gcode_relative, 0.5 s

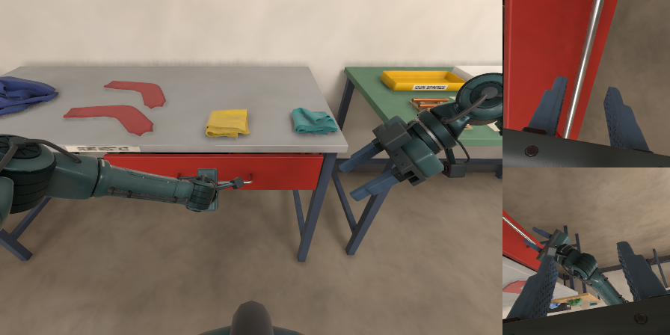R 430 -184 328, 0 67 -74, -100 0 0, 60. L 633 115 104, 76 -1 -65, -65 -1 -76, 38. Base. Head 0 41. Camera 113 0 635, 75 0 -66, 0 -100 0

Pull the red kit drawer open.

T2 G91 G1 X23.9 Y-0.7 Z-19.6 A-0.1 B-0.3 C-0.2 S38.4
